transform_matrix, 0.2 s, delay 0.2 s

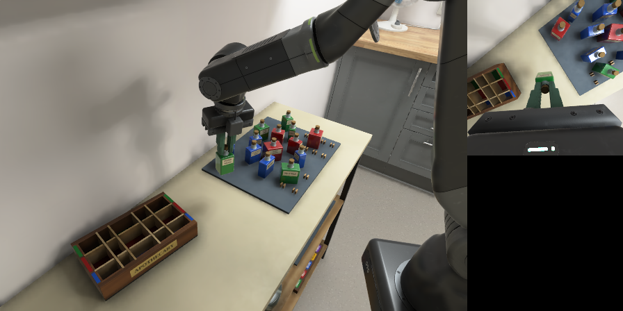R 535 -237 185, 6 -10 -99, -82 -57 1, 14. Base. Camera 432 375 638, 10 -79 -61, -99 -16 4
matrix: 0.570 -0.819 0.062 0.535 -0.813 -0.574 -0.101 -0.237 0.119 0.007 -0.993 0.185; gripper: 0.014
base: 0.000 0.000 0.000

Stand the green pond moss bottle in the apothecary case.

matrix: 0.664 -0.744 0.078 0.610 -0.738 -0.668 -0.092 -0.165 0.120 0.003 -0.993 0.184; gripper: 0.000
